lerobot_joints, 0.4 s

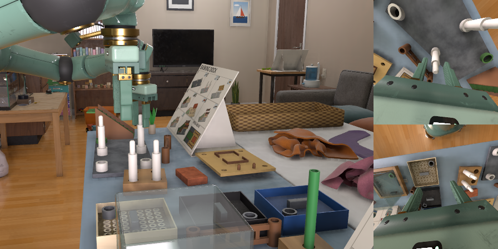R joints 122 48 -93 123 -111 114 -143, 424 -186 228, 0 0 -100, 0 100 0, 70. L joints 82 42 -63 96 121 -130 122, 548 242 109, 1 1 -100, -46 89 1, 40. Torso joints 222. Base. Camera 306 -917 360, 31 93 -21, 95 -32 0
{"right_j1.pos": 122.4, "right_j2.pos": 48.3, "right_j3.pos": -92.6, "right_j4.pos": 122.5, "right_j5.pos": -110.6, "right_j6.pos": 114.0, "right_j7.pos": -143.1, "right_grip.pos": 64, "left_j1.pos": 81.7, "left_j2.pos": 42.4, "left_j3.pos": -63.2, "left_j4.pos": 96.4, "left_j5.pos": 121.2, "left_j6.pos": -129.6, "left_j7.pos": 122.2, "left_grip.pos": 36, "t1.pos": 222.1, "forward.pos": 0.0, "left.pos": 0.0, "turn_left.pos": 0.0}

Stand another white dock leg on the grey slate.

{"right_j1.pos": 114.1, "right_j2.pos": 30.2, "right_j3.pos": -93.6, "right_j4.pos": 112.6, "right_j5.pos": -115.1, "right_j6.pos": 107.0, "right_j7.pos": -132.1, "right_grip.pos": 42, "left_j1.pos": 91.7, "left_j2.pos": 48.4, "left_j3.pos": -63.2, "left_j4.pos": 96.9, "left_j5.pos": 137.4, "left_j6.pos": -139.5, "left_j7.pos": 114.7, "left_grip.pos": 36, "t1.pos": 222.0, "forward.pos": 0.1, "left.pos": -0.1, "turn_left.pos": 0.0}
